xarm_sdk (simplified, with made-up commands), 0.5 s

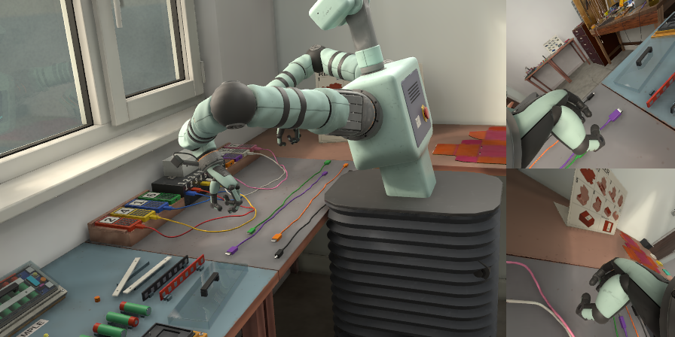R 433 -230 75, 12 -9 -99, -64 -77 -1, 9, tips 15 24 90, 15 55 91, 5 36 63. L 354 379 83, 3 17 -99, 99 -13 1, 9, tips 14 -24 90, 14 -55 92, 5 -36 63. Base. Camera -262 1440 573, 43 -85 -30, -90 -42 -8
right.set_servo_cartesian([433.1, -230.0, 75.1, -179.6, -8.4, -39.5])
right.set_gripper_position(98)
right.move_thumb(14.7, 23.7, 90.2)
right.move_index(14.7, 54.8, 91.4)
right.move_middle(5.5, 36.4, 62.6)
left.set_servo_cartesian([354.4, 379.3, 82.9, 179.7, -9.7, 82.7])
left.set_gripper_position(94)
left.move_thumb(14.5, -24.1, 90.3)
left.move_index(14.5, -54.9, 91.5)
left.move_middle(5.5, -36.2, 62.6)
base.move(0.0, 0.0, 0.0)

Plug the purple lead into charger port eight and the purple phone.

right.set_servo_cartesian([376.6, -199.9, 70.2, -179.5, -8.8, -60.6])
right.set_gripper_position(99)
right.move_thumb(14.6, 23.3, 90.3)
right.move_index(14.8, 55.3, 91.4)
right.move_middle(5.5, 36.4, 62.7)
left.set_servo_cartesian([342.1, 385.6, 72.8, 179.7, -9.6, 84.1])
left.set_gripper_position(92)
left.move_thumb(13.9, -23.6, 90.2)
left.move_index(14.3, -54.7, 91.5)
left.move_middle(5.5, -36.3, 62.7)
